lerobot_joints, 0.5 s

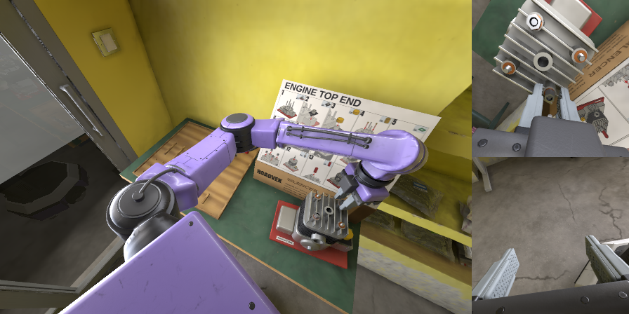R joints 16 26 53 51 -59 -52 36, -101 -287 486, -82 0 -57, 0 100 0, 94. L joints 83 19 105 93 -50 -129 -100, 479 14 1029, 0 0 -100, 62 78 0, 23. Torso joints 778. Base. Head 48 50. Camera 102 57 1490, 43 47 -77, 74 -68 0
{"right_j1.pos": 16.2, "right_j2.pos": 26.4, "right_j3.pos": 52.7, "right_j4.pos": 50.8, "right_j5.pos": -58.6, "right_j6.pos": -51.9, "right_j7.pos": 36.3, "right_grip.pos": 100, "left_j1.pos": 82.8, "left_j2.pos": 19.5, "left_j3.pos": 105.1, "left_j4.pos": 93.3, "left_j5.pos": -49.6, "left_j6.pos": -129.5, "left_j7.pos": -99.8, "left_grip.pos": 24, "t1.pos": 778.0, "forward.pos": 0.0, "left.pos": 0.0, "turn_left.pos": 0.0, "pan.pos": 47.5, "tilt.pos": 50.0}

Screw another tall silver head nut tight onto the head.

{"right_j1.pos": 16.6, "right_j2.pos": 26.7, "right_j3.pos": 52.4, "right_j4.pos": 51.7, "right_j5.pos": -58.9, "right_j6.pos": -51.6, "right_j7.pos": 36.8, "right_grip.pos": 100, "left_j1.pos": 86.1, "left_j2.pos": 36.8, "left_j3.pos": 105.6, "left_j4.pos": 107.9, "left_j5.pos": -41.8, "left_j6.pos": -129.8, "left_j7.pos": -90.9, "left_grip.pos": 24, "t1.pos": 776.5, "forward.pos": 0.0, "left.pos": -0.1, "turn_left.pos": 0.0, "pan.pos": 47.5, "tilt.pos": 49.9}
